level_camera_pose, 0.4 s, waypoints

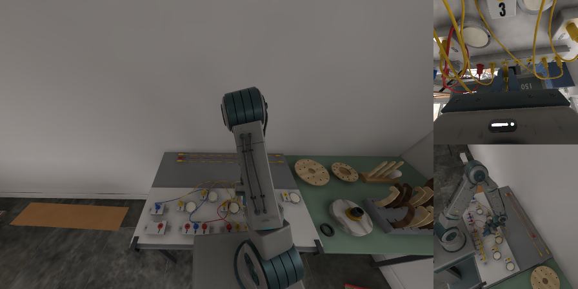R 142 683 275, -1 75 -66, 100 -2 -4, 11. Base. Camera 784, 0 69 72, 100 0 0
R535671319499575434600498496011 B500500500

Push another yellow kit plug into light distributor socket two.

R535673317498574433600500498000
